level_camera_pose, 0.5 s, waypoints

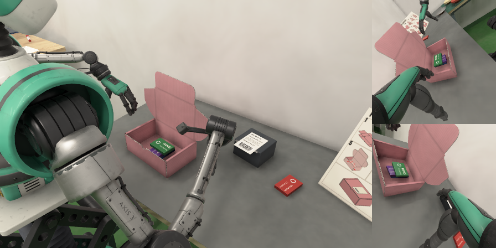R 88 595 683, 1 100 2, 13 -2 99, 96, tips 15 -26 115, 21 119 116, 4 120 117, -13 120 113, -29 117 92. L -271 591 971, 0 100 -1, -92 1 38, 96, tips 15 11 123, 21 -104 125, 4 -105 125, -13 -105 121, -28 -103 103. Base. Camera 1510, 0 56 83, 100 0 0
R522649421501600502513498599096t500500500i500500500m500500500r500500500l500500500 L432648493500600499408501538096t500500500i500500500m500500500r500500500l500500500 B500500500

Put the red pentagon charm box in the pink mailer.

R571652417503600501566498575096r500500499 Lt500499500l501500500
